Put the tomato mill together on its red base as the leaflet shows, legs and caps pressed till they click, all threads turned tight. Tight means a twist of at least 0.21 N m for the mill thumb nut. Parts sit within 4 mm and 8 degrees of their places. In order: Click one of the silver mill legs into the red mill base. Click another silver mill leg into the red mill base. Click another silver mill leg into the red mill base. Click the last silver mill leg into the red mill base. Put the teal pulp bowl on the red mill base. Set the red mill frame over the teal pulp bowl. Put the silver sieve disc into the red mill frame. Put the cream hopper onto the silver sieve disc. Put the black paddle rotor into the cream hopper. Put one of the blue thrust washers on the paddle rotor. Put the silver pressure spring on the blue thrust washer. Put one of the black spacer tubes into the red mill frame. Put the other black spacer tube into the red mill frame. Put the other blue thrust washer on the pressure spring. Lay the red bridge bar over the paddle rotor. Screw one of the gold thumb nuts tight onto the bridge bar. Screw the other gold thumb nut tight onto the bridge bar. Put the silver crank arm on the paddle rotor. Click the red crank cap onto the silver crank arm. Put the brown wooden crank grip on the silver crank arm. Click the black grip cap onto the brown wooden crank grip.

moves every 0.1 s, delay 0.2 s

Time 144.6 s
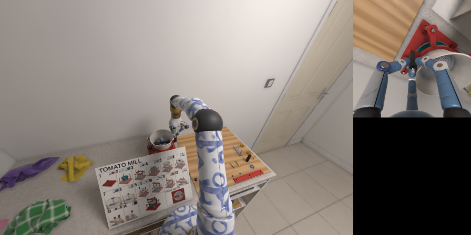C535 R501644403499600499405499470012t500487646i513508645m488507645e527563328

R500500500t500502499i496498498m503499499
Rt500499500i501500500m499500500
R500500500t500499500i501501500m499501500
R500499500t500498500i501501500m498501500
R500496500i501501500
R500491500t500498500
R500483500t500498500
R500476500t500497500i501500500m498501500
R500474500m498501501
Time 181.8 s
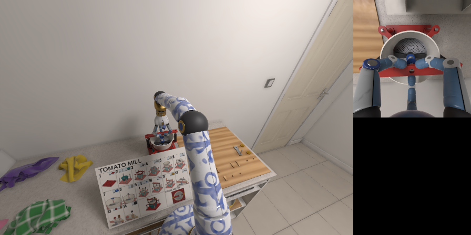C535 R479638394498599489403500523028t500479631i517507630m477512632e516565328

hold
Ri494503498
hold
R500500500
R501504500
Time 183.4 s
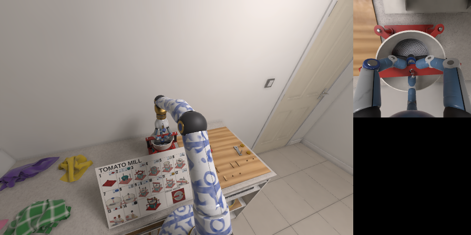C535 R479643394499599488403501524029t500479631i517507630m475514633e516566329

R500493500t500496500i503502500m498501500
R500486500t500492501i508505501m495503503
R500479500i507506502m497503502
R500478500i506505502m499501500
R500481500t500498501m502500498
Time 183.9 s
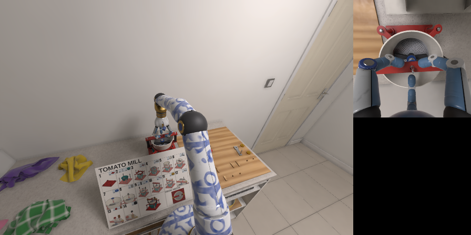C535 R479637394498599488403501524043t500471632i524512631m471516635e516565328

R500489500
Rm501500499
Ri500501500
R500500500
Rt500499500i501501500
Rt500494505i506503505m495503505
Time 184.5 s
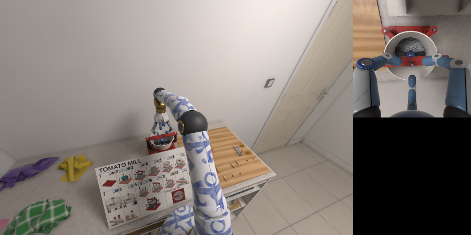C535 R479632394498599488403501524047t500469633i527516632m473516633e516565328

Rt500481512i519511513m481511513
Rt500463514i529517514m471517514
Rt500463509i533519509m467519508
Rt500471501
Rt500485498i514508498m485508498
hold
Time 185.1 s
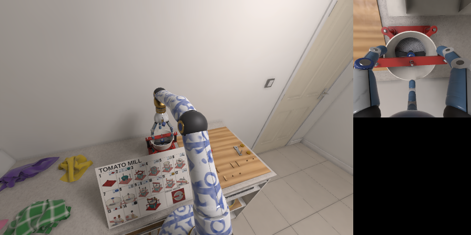C535 R479632394498599488403501524133t500425648i565537648m436537648e516565328

Ri504502499m496502499
Rt500499500
B500499500
B500492500
B500479500
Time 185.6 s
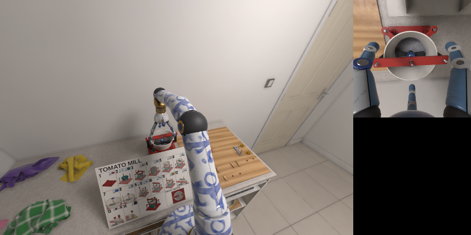C535 R479632394499599488403501524142t500418646i571541647m429541646e516565328

B500467500
B500459500
B500458500
B500464500
B500475500
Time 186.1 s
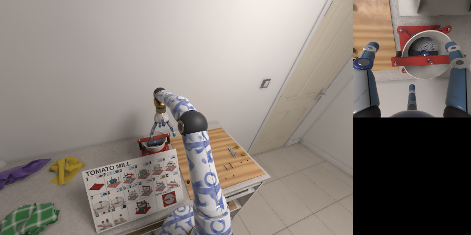C535 R479632394498599488403501524142t500418646i571541647m429541646e515565328

hold
hold
hold
hold
R503500500t500501500i499500500m501500500
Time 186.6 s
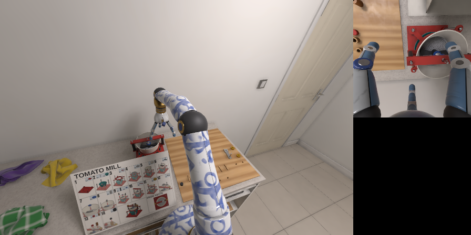C535 R479632394499599488403501524142t500418646i571541647m429541646e516565328

R512502501t500507500i494497500m506497500
R523505502t500512500i490494500m511494500
R533506503501499500500t500512500i490494500m510494500
R536506503501498500500t500509500i491495500m510494500
R537507504t500506500i491495500m510494500
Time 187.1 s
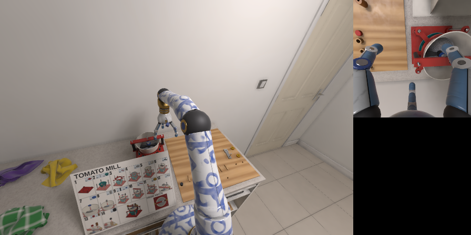C535 R488634395498599489403501523125t500430647i561535647m439535647e520563327

R537508504501499500500t500504500i491495500m510494500
R537508504501499500500t500505500i491495500m510494500
R537508503501498500500t500506500i491495500m510494500
R537508504501498500500t500508500i490494500m510494500
R537508504t500509500i490494500m510494500
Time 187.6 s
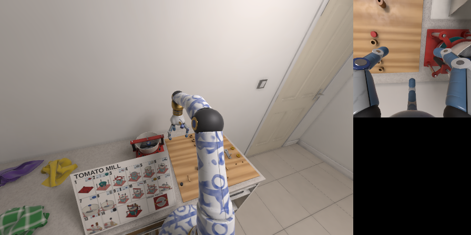C535 R508638397498599490402500521097t500439647i548528647m454526647e528561325

R536509503501499499500t500509500i490494500m510494500
R536509504502498499500t500508500i490494500m511494500
R536509504502498500500t500508500i489494500m511494500
R536510504501498500500t500511500i489494500m509495500
R536511504501498500500t500512500i495497500m505497500
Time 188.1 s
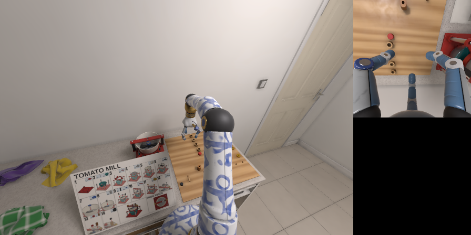C535 R527643399499600492402500517064t500453647i533519647m470517647e536561325

R536511504502498500500t500512500i495497500m503498500
R536511503t500509500i498499500
R536511503501499499500t500503499i493496498m506497498
R536512504502498499500t500502500i499499500m501500500
R535513504502498500500t500502499i498499499m501499499
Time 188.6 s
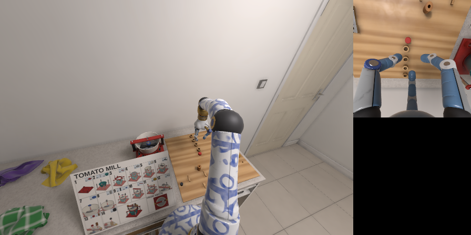C535 R546649401499600494401500514042t500468647i524514647m476514646e544563326

R535513503501498500500t500507498i494497498m505497498
R535513504501498500500t500503500i501501500m498501500
R535513504502498500500t500502500i497498499m503499499
R535514503t500499501i504502501m496502501
R535514503502499499500
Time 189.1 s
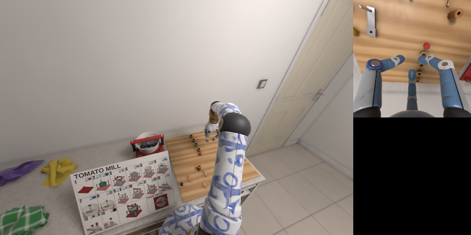C535 R565656403499600496401499510035t500472646i521513646m479512645e552568329

R535515504502498499500m497502501
R534515504
R535515504501499500500
R535516504501499500500
R534516503502499499500
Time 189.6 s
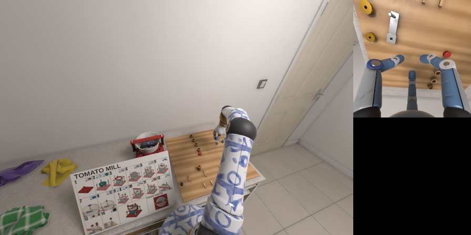C535 R584664405499600497400499507039t500472646i524514646m476514646e561576332

R534516503502499499500
R534515504
R535516504501499500500
R534516503
R531515503501499499500
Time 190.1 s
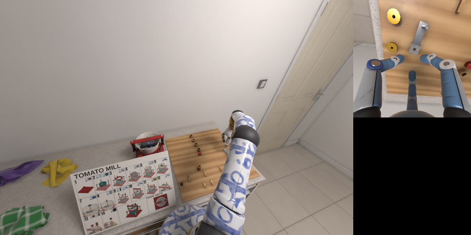C535 R602673407499600499400499505040t500472646i524514646m476514646e570589335

R526513503
R516508502
R506503501501500500500
hold
hold
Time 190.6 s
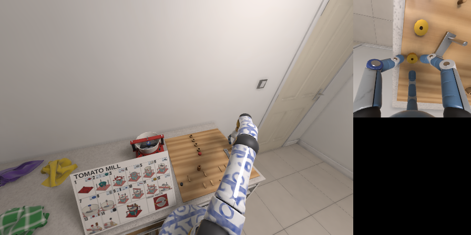C535 R613678408500600499400500504040t500472646i524514646m476514646e575600337

hold
R499507499
R498514499500500499500
R499516499
R499511500
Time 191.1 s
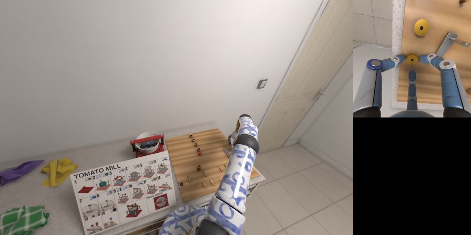C535 R612681408500600500400500504040t500472646i524514646m476514646e575600337

R500506500
R500502500
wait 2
Rt500505500i496498500m504497500
Rt500509500m507495500
Rt500504500m503498500
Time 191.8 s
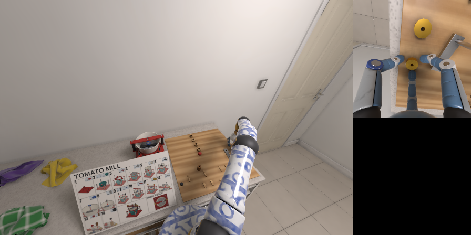C535 R612684408501600500400501504039t500472646i524514646m476514646e575601338

Rt500504500i496498500m504498500
Rt500503500i497498500
Ri496498500
Rt500507497i491495496m509495496
Rt500516492i479488488m520488488
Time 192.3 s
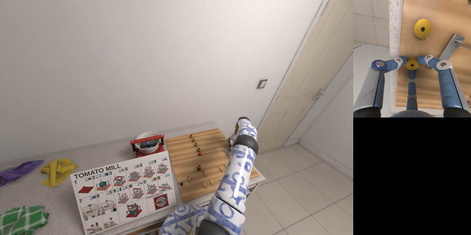C535 R612684408501600500400501504025t500480646i519511646m482510646e575601338

R499497500t500514493i482489489m518490489
R498491500t500515492i481489488m519489488
R490482499500498500500t500516491i480489487m522488486
R477474498500496500500t500518490i478488486m523487485
R461469496500493500500t500519490i477487485m524486484
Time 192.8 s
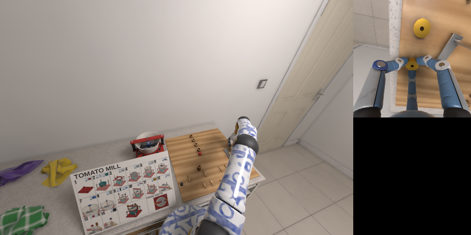C535 R611682407500600500400500504021t500482645i516509645m484509645e574598337

R449468495500489500500t500520489i475487483m526485482
R442469494500486500500
R439469494500485500500
R438470494499483501500
R439471495499481501500
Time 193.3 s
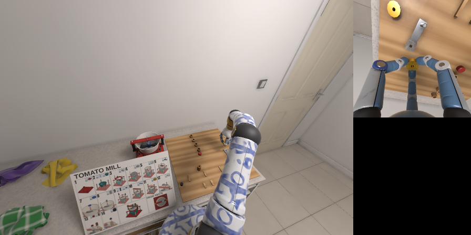C535 R588666405501600501401501486020t500482645i516509645m484509645e562575330

R439473495499480500500i474487483m526484481
R438474494499479500500
R437475494499479501500
R438476494500478501500
R437477494500478500500
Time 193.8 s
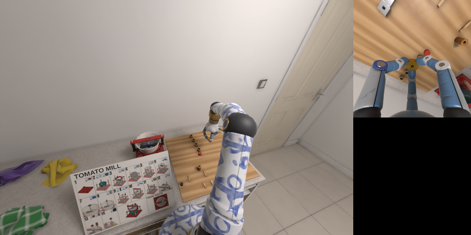C535 R556652403501600500412501453020t500482645i516509645m484509645e549563324

R437478494500478500500
R436479495499479501500
R437480494499479501500
R437480494500480501500
R437480494500482500500
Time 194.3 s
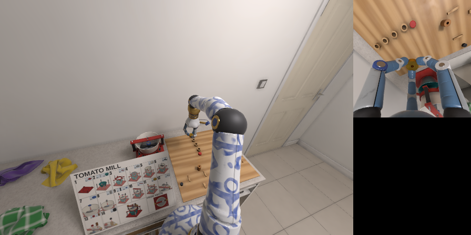C535 R522640400500600500437500422020t500482645i516509645m484509645e538558322

R438482495500484500500
R439485495500485501500
R446490495500488501500
R458495496500492501500
R473498498500496501500
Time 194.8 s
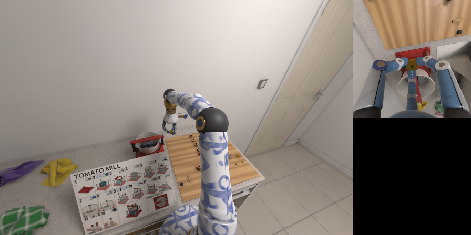C535 R489631397500600500464500407020t500482645i516509645m484509645e526561325

R488499499
hold
hold
hold
R501507501
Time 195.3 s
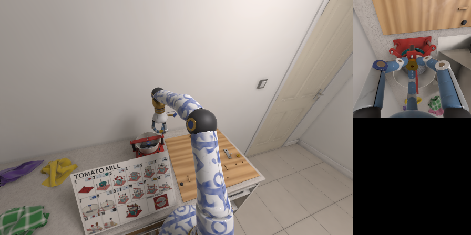C535 R479630396500600500469500405020t500482645i516509645m484509645e522562326

R501513501500499499500
R501513500
R500509500m528485480
R500507500
R501506500
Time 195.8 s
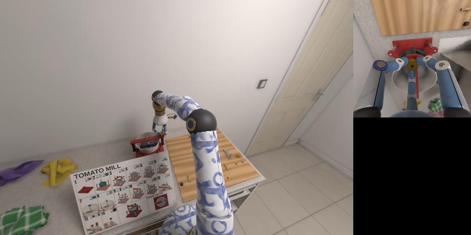C535 R479635396500600500470500405020t500482645i516509645m484509645e523563327

R501504500
hold
hold
R501500500500509500500
R501500500500520500500
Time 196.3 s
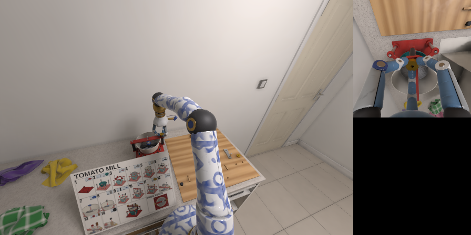C535 R479637396500600500470500405020t500482645i515509645m484509645e523563328

R501500500500536499500
R501500500499550499500
R501501499499556500500
R501501500499557500500
R501501500499558499500
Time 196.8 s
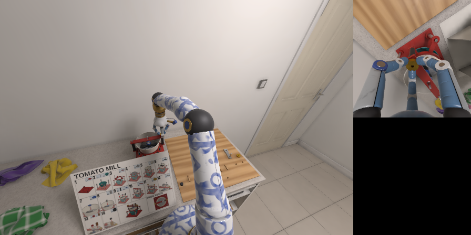C535 R479637396500600500416501446020t500483645i516509645m484509645e519562326

R501501500499557499500
R501501500499557499500t499520489i473488482m527483480
R501501500499557500500
R501501500499558500500
R501501500499558499500
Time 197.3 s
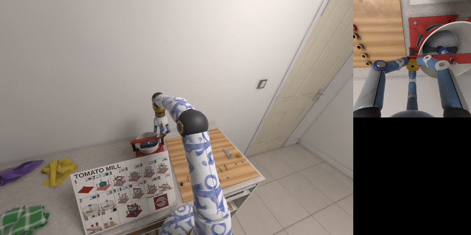C535 R479637396501600500411501546020t500483645i516509645m485509645e514561324

R501501500499557499500
R501501500499557500500
R501501500499557500500i471488481m527482479
R502502501499558499500
R502502501499557499500t499521488
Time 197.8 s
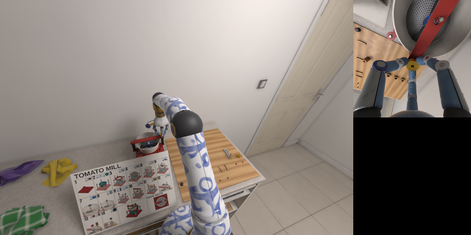C535 R479637396500600499496501600020t500483645i516509645m485509645e509561322

R502502500499557500500
R502502500499558500500t499522488m528483479
R502502501499557499500t499522488
R502502501499557499500
R502502501499558499500
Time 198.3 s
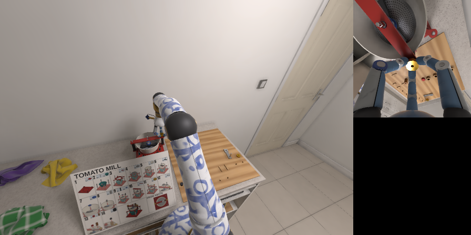C535 R479637396499600500585501553020t500482645i516509645m485509644e505561320

R502502501499558499500
R502502501499557499500
R502502500499557499500
R503502500499558499500
R503503501499557499500
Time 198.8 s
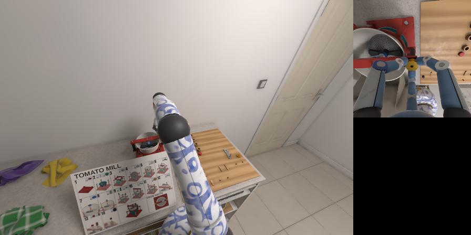C535 R479637396499600500588501452020t500482645i515509644m484508645e500562318

R503503501499553499500i473489483m528484480
R502502500499534499500
R502502500
hold
R502502500500500500500
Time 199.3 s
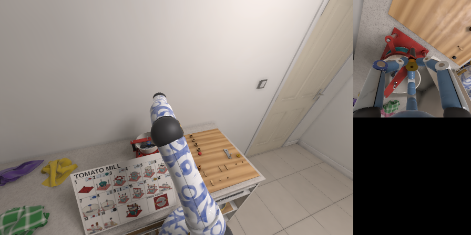C535 R479637396500600501534501406020t500482645i514510644m482508645e496563317

hold
Rt499521488i475487484m530485480
R500500500500500500500
hold
R501500500t499521488i475486483m531485478
hold
R500500500500500500500
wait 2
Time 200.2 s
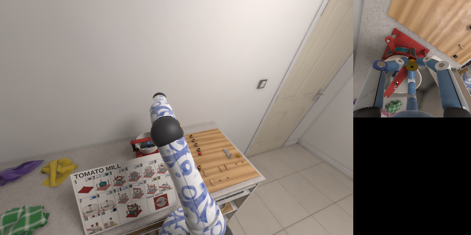C535 R478636396499600501533501406020t500482645i514510644m483508645e496563317

hold
Rt499520489i477487485m530485480
R501501500500498500500t499510495i488493494m516492492
R502503500500495499500t500499500i499500500m501500500
R502503500500491499500i501501500m499500500
R501503500500486500500t500499500m499501500
R501502500500475500500t500499500i502501500m500501500
R500500500500464500500t500498500i502501500m500502500
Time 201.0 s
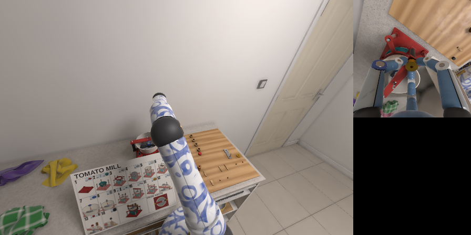C535 R479637396500600501542501409024t500480645i515511645m480509646e496563317

R500500500501452500500i502501500
R500499500501444500500
R500499499501441500500i502501500
R500499499501441500500t500499500
R500499499501440500500
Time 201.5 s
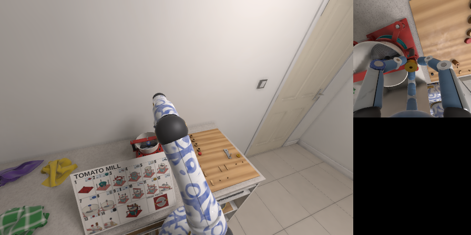C535 R479637396500600500594500467028t500478645i518512645m480510646e501562318

R500499500501440500500m499500500
R500499500500440500500
R500499500500440500500
R499499500500441501500t500499500i502500501m499501500
R499499500500440501500t500498501m499502501
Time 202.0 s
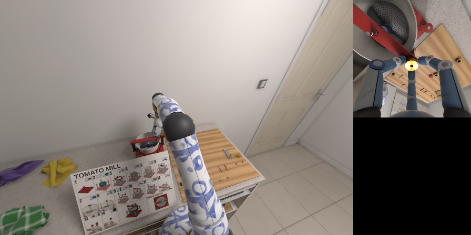C535 R479637396501600501572499569030t500477645i519512645m479510646e506561320

R500499500501440500500i503500501
R500499500501440500500
R500499499500441500500t500499500i502501501
R500499500500440500500
R500499500500440500500
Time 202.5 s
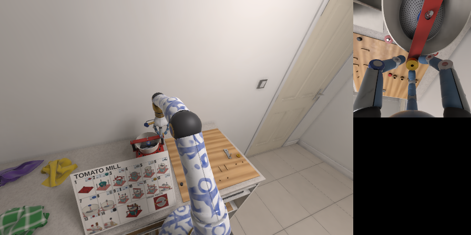C535 R479637396501600501471499596034t500475646i522512646m478512647e511561322

R500499500500440500500
R500499500501440500500
R500499500501440501500
R500499500500441500500
R500499500500441500500
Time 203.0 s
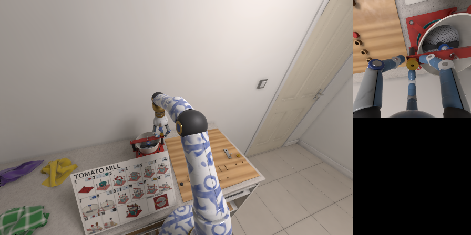C535 R479637396501600501402500518035t500474646i522513647m478512647e516561324

R500499500500440500500
R500499499501440500500
R500499500501440500500
R500499500501440500500
R500499500500441500500
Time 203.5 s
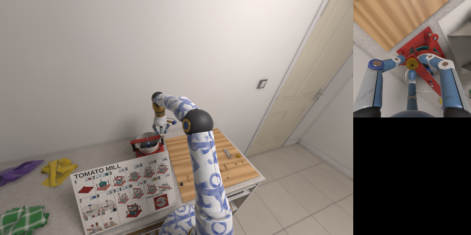C535 R479636396501600501439501421035t500474646i522513647m478512647e521562326

R500499500500445500500
R500500500501464500500
hold
R500500499500498500500
R500499500
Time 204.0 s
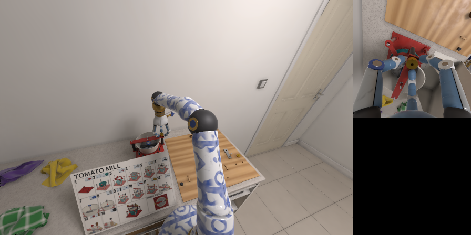C535 R479636396501600501521501402035t500474646i522513647m478512647e524564328

hold
Rt500502500i498498500m502499500
R500500500500502500500t500504500i496497500m504498500
R500501501500504500500i496497500m504498500
R500500501500508500500t500504500i496498500m504498500
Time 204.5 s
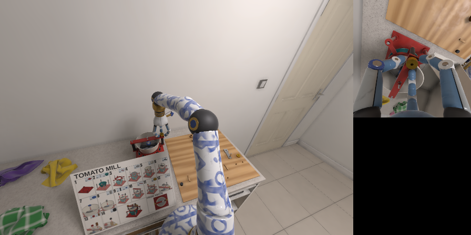C535 R479636396501600501521500402033t500475646i522512647m479512647e524564328

R500500500500514500500t500502499i496498498m504498498
R500500500500524500500t500511495i485491492m515491492
R500500500500535500500t500519490i474486483m525485483
R500500501500547500500t500523487i469484477m530482477
R500499501499556500500i470484478m529482478
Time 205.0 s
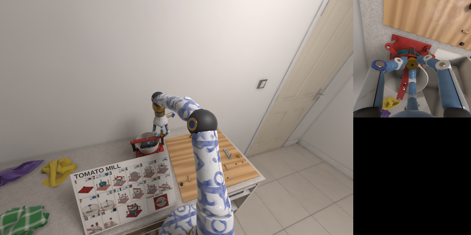C535 R479637396501600501492501400022t500481645i517508646m484510646e522563328

R501499501499560500500t500521488i470484479m527481479
R501499501500560500500
R501499500500560500500
R501499500500560500500
R501500501499560500500
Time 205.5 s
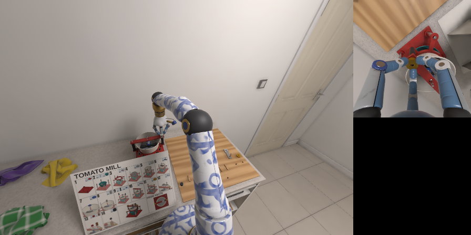C535 R479636396501600501411501455020t500482644i517508645m486511645e517562325

R501500501499560500500
R501500501499560500500i469485478m526479479
R501500500500560500500
R501500500500560500500
R501500500499560500500
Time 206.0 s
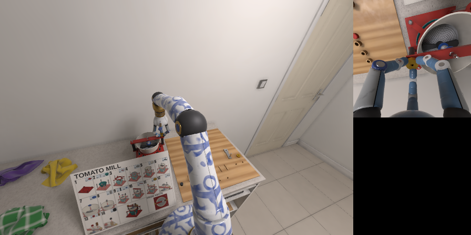C535 R479636396500600500420500560020t500482644i517508645m486510645e512561323

R501500501499560500500
R501500501499560499500
R501500500500560499500
R501501500500560500500t500523487
R501501500500560500500
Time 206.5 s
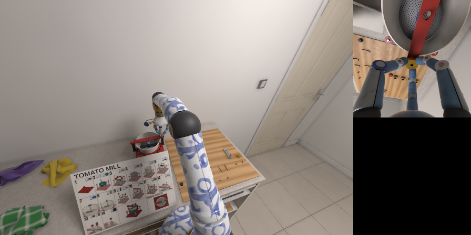C535 R479636397501600500517500599020t500481645i516508645m485509645e507561321

R501501500499560500500
R501501500499560500500
R501501500499559500500
R501501501499559499500
R501501501499560499500
